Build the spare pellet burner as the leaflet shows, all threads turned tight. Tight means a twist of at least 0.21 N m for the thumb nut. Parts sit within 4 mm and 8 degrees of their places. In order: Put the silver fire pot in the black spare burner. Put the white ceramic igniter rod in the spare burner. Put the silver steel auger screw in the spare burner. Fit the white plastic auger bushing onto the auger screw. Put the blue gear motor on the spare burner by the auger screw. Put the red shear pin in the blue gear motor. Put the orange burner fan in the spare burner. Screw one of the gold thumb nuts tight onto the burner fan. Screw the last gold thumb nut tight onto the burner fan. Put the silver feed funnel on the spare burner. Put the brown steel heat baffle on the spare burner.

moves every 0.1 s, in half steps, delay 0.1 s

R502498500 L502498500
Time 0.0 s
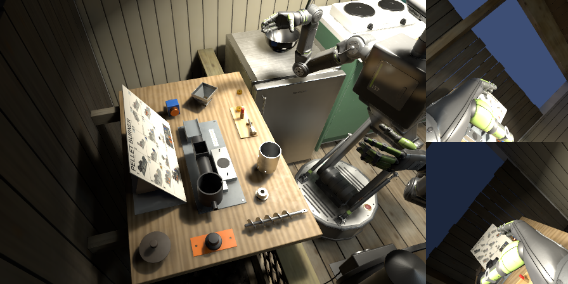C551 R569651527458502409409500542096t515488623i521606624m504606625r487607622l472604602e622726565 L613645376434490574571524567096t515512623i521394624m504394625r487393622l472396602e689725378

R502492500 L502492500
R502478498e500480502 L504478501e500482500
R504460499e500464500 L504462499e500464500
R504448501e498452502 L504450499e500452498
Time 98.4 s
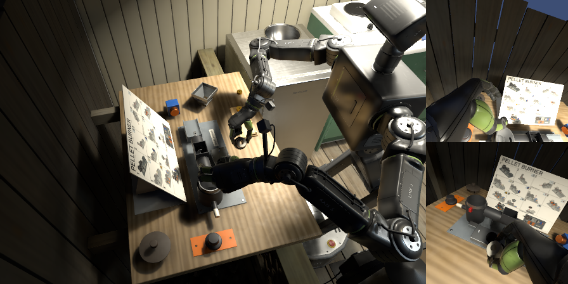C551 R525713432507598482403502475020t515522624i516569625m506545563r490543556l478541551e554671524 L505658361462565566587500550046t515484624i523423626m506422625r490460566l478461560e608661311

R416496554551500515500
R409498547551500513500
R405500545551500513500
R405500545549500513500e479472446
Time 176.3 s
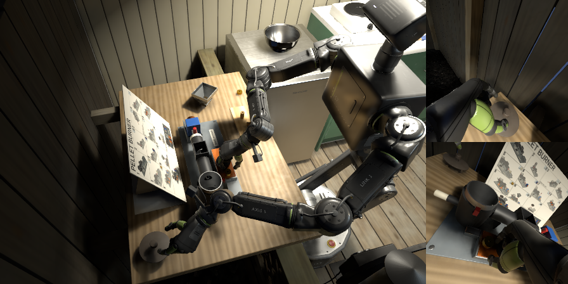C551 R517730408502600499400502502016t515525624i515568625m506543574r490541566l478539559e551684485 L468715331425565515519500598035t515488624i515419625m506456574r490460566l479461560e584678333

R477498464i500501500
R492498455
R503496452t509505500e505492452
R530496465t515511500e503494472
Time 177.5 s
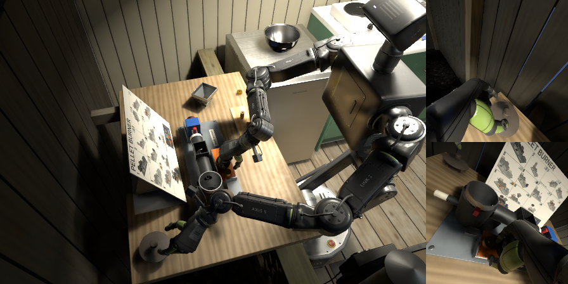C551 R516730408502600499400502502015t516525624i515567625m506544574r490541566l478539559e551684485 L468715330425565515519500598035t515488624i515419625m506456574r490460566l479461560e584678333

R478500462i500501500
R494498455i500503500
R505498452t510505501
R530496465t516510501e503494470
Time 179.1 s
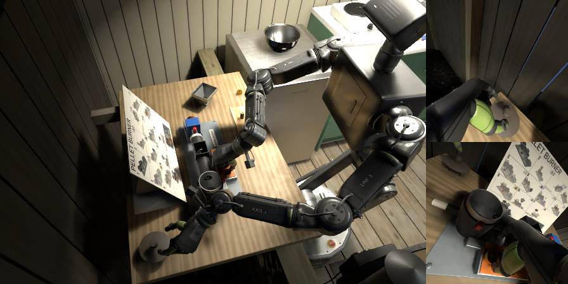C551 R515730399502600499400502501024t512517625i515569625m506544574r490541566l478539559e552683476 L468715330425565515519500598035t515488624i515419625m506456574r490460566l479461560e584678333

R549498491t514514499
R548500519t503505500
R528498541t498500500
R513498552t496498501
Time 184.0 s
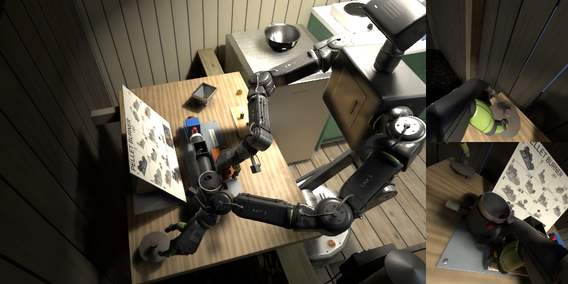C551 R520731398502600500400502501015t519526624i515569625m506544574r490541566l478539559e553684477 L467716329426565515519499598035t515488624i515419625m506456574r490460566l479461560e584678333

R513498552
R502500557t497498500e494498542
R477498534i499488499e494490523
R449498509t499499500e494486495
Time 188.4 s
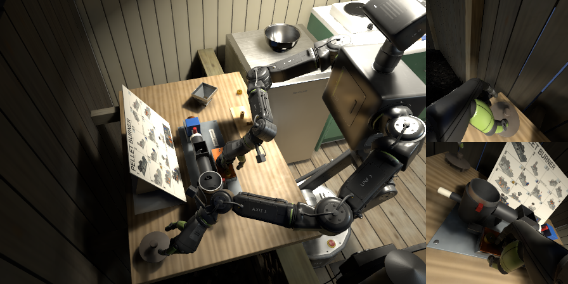C551 R523731408502600499400502501017t515524624i515568625m506544574r490541566l478539559e552685485 L468715330426565515519500598035t515488624i515419625m506456574r490460566l479461560e584678333

R500496504
hold
hold
R502498500
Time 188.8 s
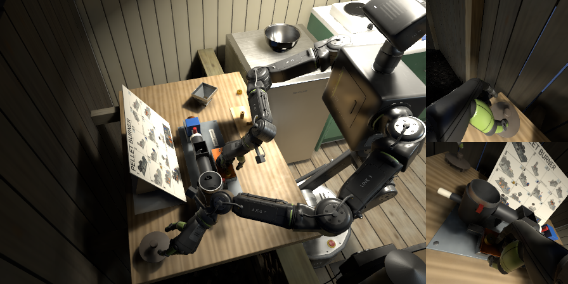C551 R522731408502600499400502502017t515524624i515570626m506544574r490541566l478539559e552685485 L468715330426565515519500598035t515488624i515419625m506456574r490460566l479461560e584678333

hold
hold
R472498503
R444498501
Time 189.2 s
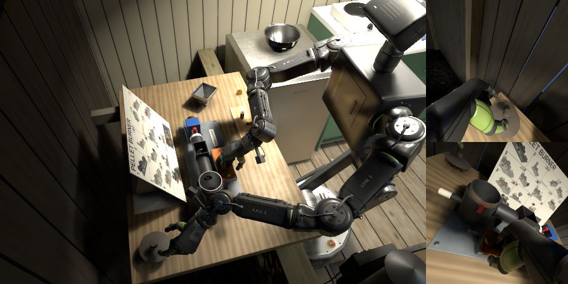C551 R522731408502600500400502501017t515524624i515570626m506544574r490541566l478539559e552685485 L468715330426565515519500598035t515488624i515419625m506456574r490460566l479461560e584678333

R453496485
R479498466
R494496455
R503496452498498502500t509508500e504490454
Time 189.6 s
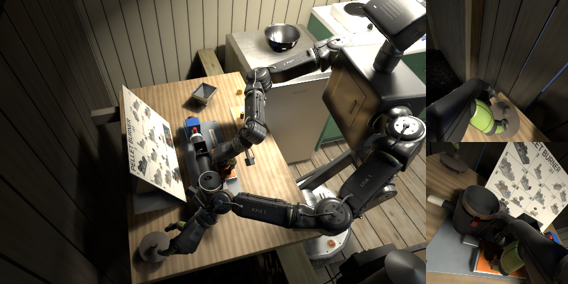C551 R514731403502600500400502501025t503516624i515568626m506544574r490541566l478539559e552683479 L468715330425565515519500598035t515488624i515419625m506456574r490460566l479461560e584678333

R516496463498488502500t515511501
R524496482498478502500t518516500
R520500518500470500500t508511499
R514498538498462500500t500501500
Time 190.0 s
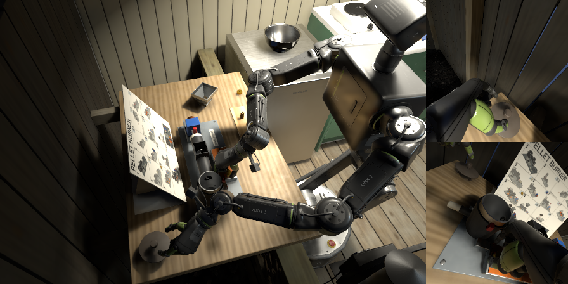C551 R517731398501600500401501490015t518527624i515569626m506544574r490541566l478539559e551683480 L467716329426565515519499598035t515488624i515419625m506456574r490460566l479461560e584678333

R509496533498444500500t496497500
R504496517498432500500t494496500e492486560
R500496504498452502500t495498500
R500498500500480500500
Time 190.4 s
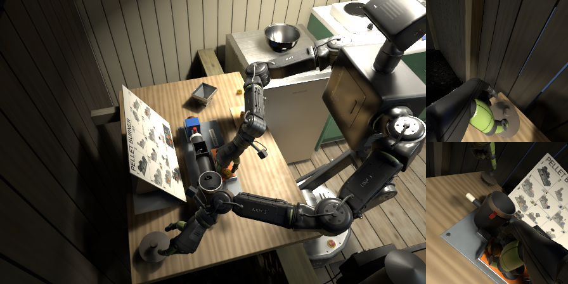C551 R518731403501600500413501451016t516525624i515569626m506544574r490541566l478539559e550681493 L468715330426565515519500598035t515488624i515419625m506456574r490460566l479461560e584679333

R502498498500496500500
Rt501500500
hold
hold
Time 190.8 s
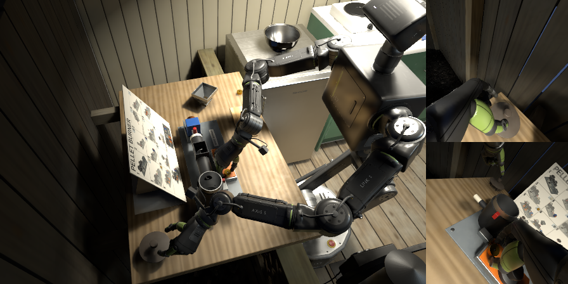C551 R517731403501600500415501448018t515524625i515569626m506544574r490541566l478539559e550681493 L468715330426565515519499598035t515488624i515419625m506456574r490460566l479461560e584678333

hold
hold
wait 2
R504498502
R506498503
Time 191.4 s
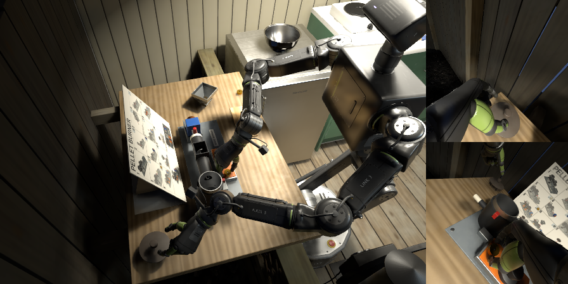C551 R517731403501600500414501448017t515524624i515569626m506544574r490541566l478539559e550681493 L468715330426565515519500598035t515488624i515419625m506456574r490460566l479461560e584678333

hold
hold
hold
R502500500t500505500i500494500
R502502498
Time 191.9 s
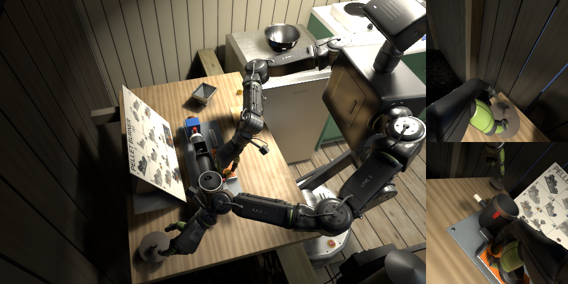C551 R518731403501600500414501448014t515526625i515567626m506544574r490541566l478539559e550681493 L468715330426565515519500598035t515488624i515419625m506456574r490460566l479461560e584678333

Rt500505500i500494500
Rt500502499i500498499
Rt501516496i502485495m500500498r500500498l501500499
R502498502500502500500t503529489i505472488m500500497r500500497l501500497
R502498502500516500500t505538483i507464482m500500497
R502496502500530500500i507465483m500500497r500500497
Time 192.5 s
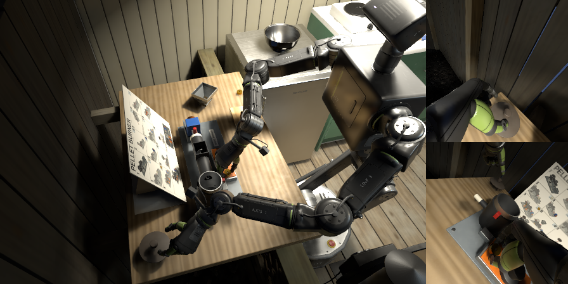C551 R518731402501600500414501450011t515528624i515564625m506544572r490540564l479539557e550682492 L468715330426565515519500598035t515488624i515419625m506456574r490460566l479461560e584678333

R502496504500534500500m500500497r500500497l501500498
R499498506500534500500t507536484m500500497l501501498
R499498508500534500500m500500497r500500497l500501498
R499498510500532500500
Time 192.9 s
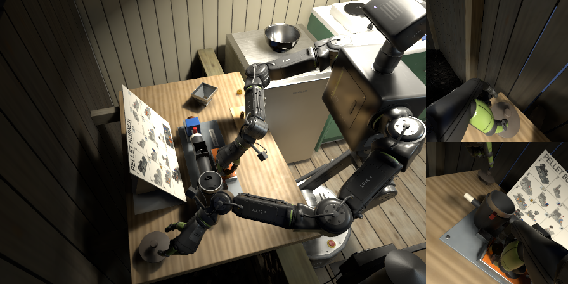C551 R518731402501600499404501472010t510529624i516563625m506544569r490540561l479540555e551684487 L468715330426565515519500598035t515488624i515419625m506456574r490460566l479461560e584678333

R499498510500520500500t512536484m500500497r500501497l500500498
hold
Rt514536484m500500497r500501497l500501498
R499498510502502500500
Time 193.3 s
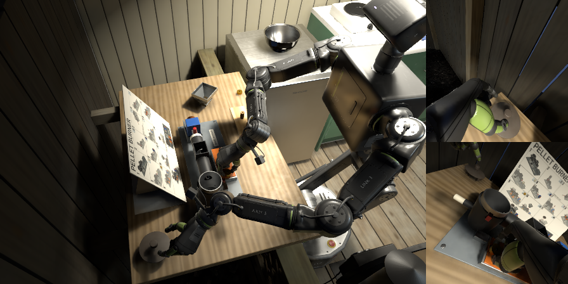C551 R518731402501600498401501483009t509529624i517563625m506544565r490541558l479540553e551684485 L468715329426565515519500598035t515488624i515419625m506456574r490460566l479461560e584678333

R502498504500500500500t515537483m500501498r499501498l500501499
hold
hold
Rt516537483r500501499
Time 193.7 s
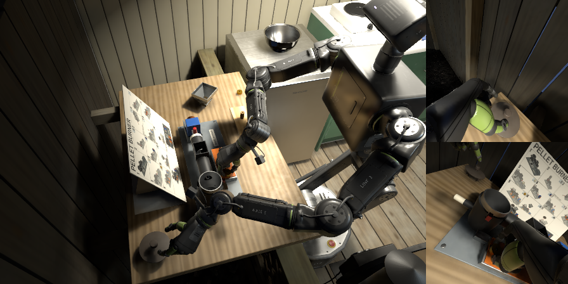C551 R518731402501600498402501482010t509529624i517563625m506545563r490542556l478541551e551684485 L467715330426565515519500598035t515488624i515419625m506456574r490460566l479461560e584678333

R502498502500500500500
hold
Rt517537482i505467483
hold
Rt504532485i506467483
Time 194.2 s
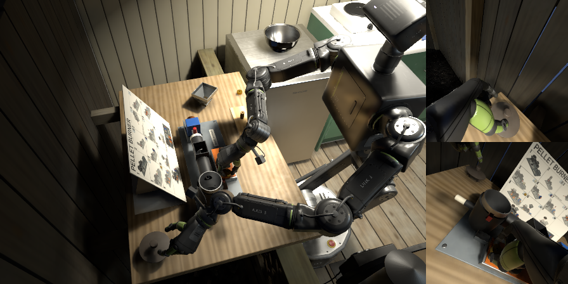C551 R518731401501600497402501482000t526540621i516561625m506545563r490543556l478541551e551684485 L468715330426565515519500598035t515488624i515419625m506456574r490460566l479461560e584678333

Rt492511496i506469484
Rt493502501
Rt493503500i506471485
Rt495503499
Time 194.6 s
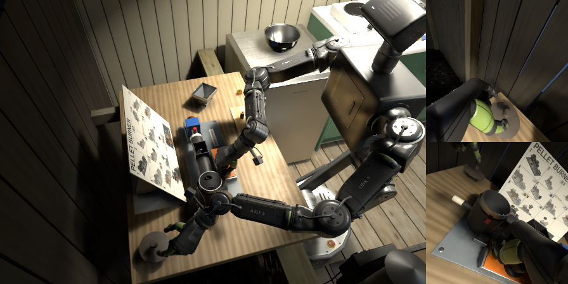C551 R517731401501600497402500483000t526559613i516556624m506545563r490543556l478541551e551684485 L467716330426565515519500598035t515488624i515419625m506456574r490460566l479461560e584678332

Rt493495502i503480491m500500502r500499502l500500501
Rt492476508i500499499m500500504r500498506l500499503
Rt490464510i498514502m500497509r500497507l500499505
Rt489466509i493518502m500498508r500499507l500499504
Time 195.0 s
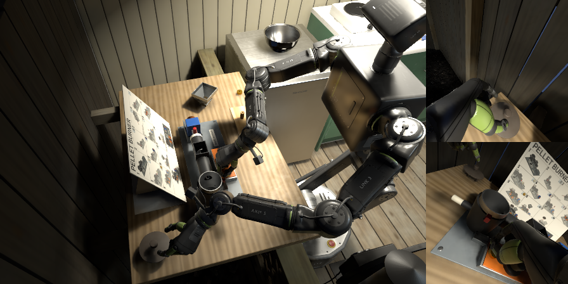C551 R517730402500600497401500483000t527551615i519561625m506544567r490540561l478540554e551684485 L467715330426565515519500598035t515488624i515419625m506456574r490460566l479461560e584678333

Rt488466508i496516501m500500507
Rt487468507i497506500r500501503l500500502
Rt488470506i499500500r500500502
Rt489470505i500497500
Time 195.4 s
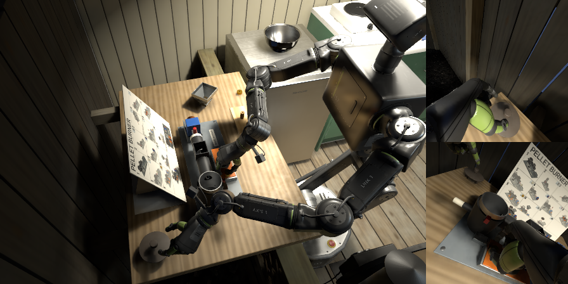C551 R517729401500600497401500483011t519534620i514575626m506544574r490540565l478540557e551683485 L468715330426565515519500598035t515488624i515419625m506456574r490460566l479461560e584678333

Rt489471504l501500501
Rt490474503
Rt501499501
Rt506512501l500499501
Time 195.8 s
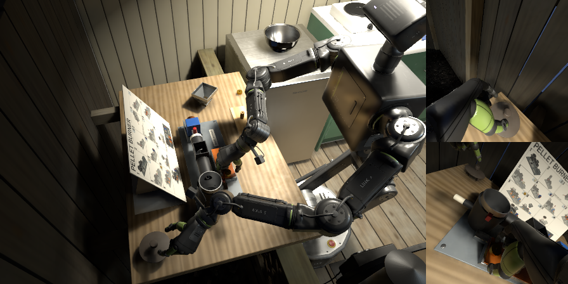C551 R518731402501600498402501483036t508507624i515573626m506544574r490540566l479540558e551684485 L468715330426565515519500598035t515488624i515419625m506456574r490460566l479461560e584678333

Rt507514500
hold
R502496500502502500500
hold
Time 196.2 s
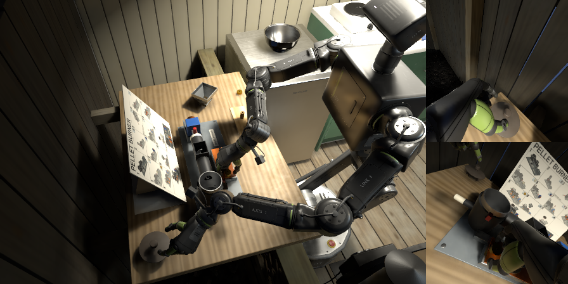C551 R518731402501600498402501483023t515520624i515573626m506544574r490540566l478539559e551684485 L468715330426565515519500598035t515488624i515419625m506456574r490460566l479461560e584678333

R502496502502502500500t500501500
hold
hold
hold
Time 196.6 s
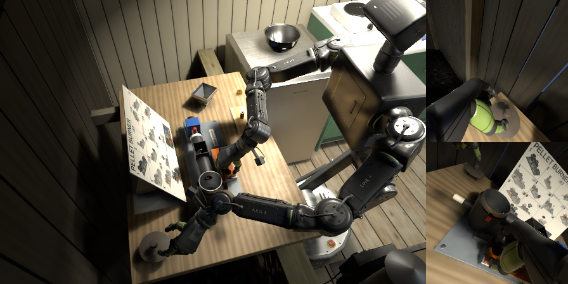C551 R518731402501600499401501484022t515521624i515573626m506544574r490540566l478539559e551684484 L468715330426565515519500598035t515488624i515419625m506456574r490460566l479461560e584678333

R499498508t500504500i500491500
R499498512
R499498510t500504500i500491499
Rt500504500i501491499
Rt500501500i501495499
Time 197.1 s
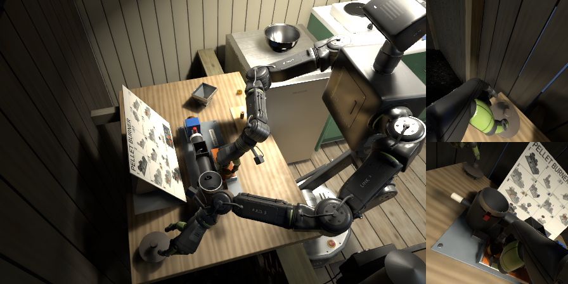C551 R517731403501600499401501484014t515525624i515564626m506544574r490540566l478539559e551684485 L468715330426565515519500598035t515488624i515419625m506456574r490460566l479461560e584678333

Rt501514496i503482494m500500498r500500498l501500499
Rt502528491i505470487m500500497r500500497l501500497
R504498502500502500500t504537485i508463480m500500497
R504498502500516500500m500500497r500500497
R504496500500528500500t505536484i507462480m500500497r500500497l501501498
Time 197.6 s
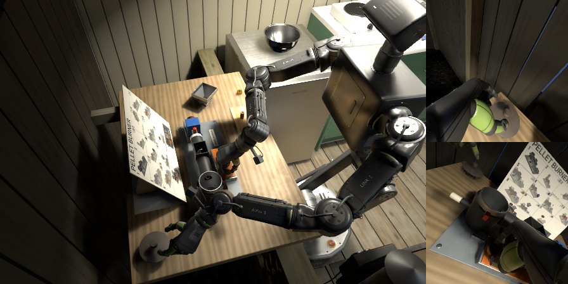C551 R517731404501600499401501488011t513527624i515561626m506544571r490540563l479539556e551684484 L467715330426565515519500598035t515488624i515419625m506456574r490460566l479461560e584678333

R504496502500534500500i508463481m500500497l501501498
R504496504500534500500t508536485m500500497r500500497l500501498
R503496508500536500500
R503498508500532500500t511535485i508462480m500500497r500501497l500500498
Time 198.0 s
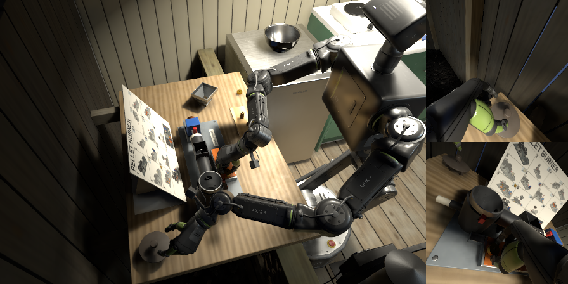C551 R518731404501600499400501510010t510528624i516562626m507544568r490540560l479540554e553686478 L468715330426565515519500598035t515488624i515419625m506456574r490460566l479461560e584678333

R503498506500520500500
Rt512536485i507464481m500500497r500501498l500501498
hold
Rt512534485m500501498r500501498
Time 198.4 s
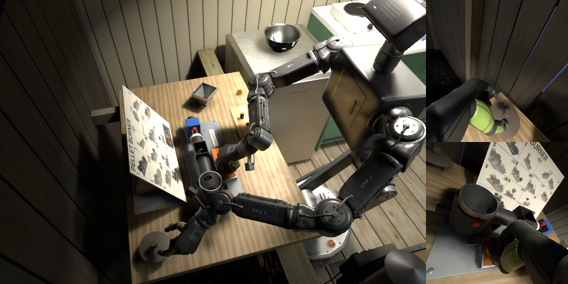C551 R518731406501600499402501522005t512530623i516557625m507544564r490541557l478541552e553686477 L468715331426565515519500598035t515488624i515419625m506456574r490460566l479461560e584678333

R500498498500500500500
hold
Rt507525488i506471483r499502499
Rt505515493
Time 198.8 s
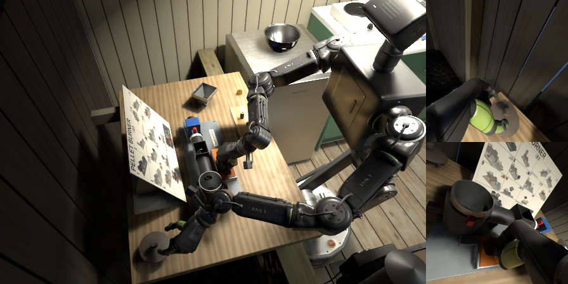C551 R517732407501600500403501523000t513548617i517549622m507545563r490542556l478541551e553686477 L467715330426565515519500598035t515488624i515419625m506456574r490460566l479461560e584678333

Rt506516493i506472484
Rt507516492i506471483
R509496487t508516492
R510496485t507513493i506475485r500500501
